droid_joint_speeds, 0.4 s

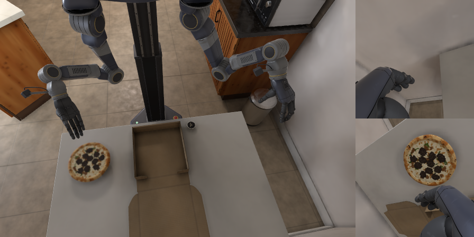R joints 28 0 25 121 45 -97 117, 413 -343 1116, 92 38 -7, -2 -15 -99, 96, tips 15 -12 123, 21 106 124, 4 106 125, -13 107 122, -28 104 102. L joints 57 40 -16 102 27 -98 -1, 465 476 1178, 14 -6 -99, -91 -41 -10, 96, tips 15 12 123, 21 -106 124, 4 -106 125, -13 -107 122, -28 -104 102. Torso joints 747. Base. Camera 817 10 1829, -49 11 -87, 15 99 3

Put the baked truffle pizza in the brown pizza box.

[-0.30, -0.46, 0.55, -0.02, -0.12, 0.10, 0.05, 0.00, 0.000, 0.000, 0.000, 0.000, 0.000, 0.000, 0.000, 0.000, 0.000, 0.000, 0.000, 0.000, 0.000, 0.000, 0.000, 0.00, 0.00, 0.00, 0.00, 0.00, 0.00, 0.00, 0.00, 0.000, 0.000, 0.000, 0.000, 0.000, 0.000, 0.000, 0.000, 0.000, 0.000, 0.000, 0.000, 0.000, 0.000, 0.000, 0.000, 0.000, 0.000, 0.000]
